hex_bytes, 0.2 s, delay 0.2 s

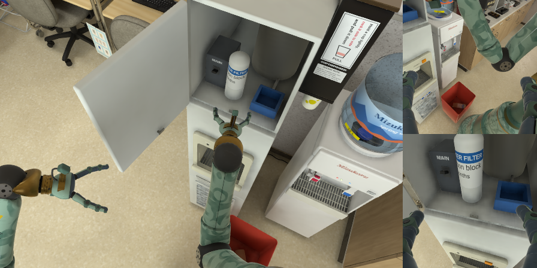R 97 662 447, 15 34 93, 99 0 -16, 79, tips 0 -45 96, 0 45 97. L -191 601 214, 91 39 10, 15 -11 -98, 83, tips 0 50 96, 0 -49 97. Camera 2021, 2 87 50, 100 -2 0

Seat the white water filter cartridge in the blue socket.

8A3802A2C8008008000B58008008008008008008047F4809800800800000800800800800800800
